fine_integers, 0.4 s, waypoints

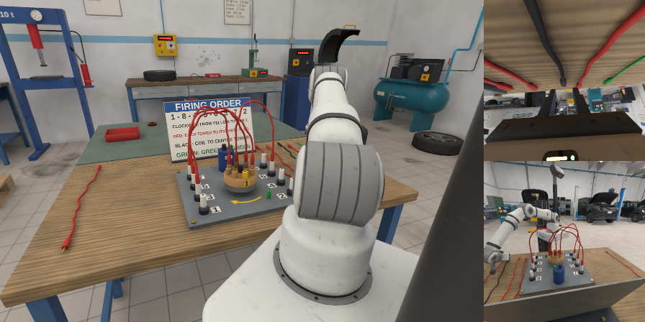R 187 -546 39, -68 41 -61, -52 -85 0, 32. Base. Camera -31 344 475, 56 -72 -40, -79 -61 0
18681,-54620,3940,-25239,7078,12402,3221,0,0,0

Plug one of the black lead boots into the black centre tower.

17180,-53648,1449,-25232,7135,12422,3221,-11,0,-6
